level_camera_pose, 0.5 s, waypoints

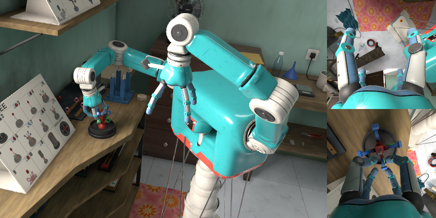R -221 749 1213, 19 96 22, 17 19 -97, 28, tips 0 -20 123, 21 0 123, 0 21 123, -21 0 123. L 69 419 759, 0 100 0, -52 0 86, 126, tips 0 73 123, 73 0 123, 0 -73 123, -73 0 123. Base. Camera 1679, 5 49 87, 99 -10 0
R445687553519596522517519403028t500500500i500500500m500500500r500500500 L517605440500600500448500586126t500500500i500500500m500500500r500500500 B500500500

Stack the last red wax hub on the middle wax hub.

R437677556514597519491520403038t500495500i504500500m500505500r495500500
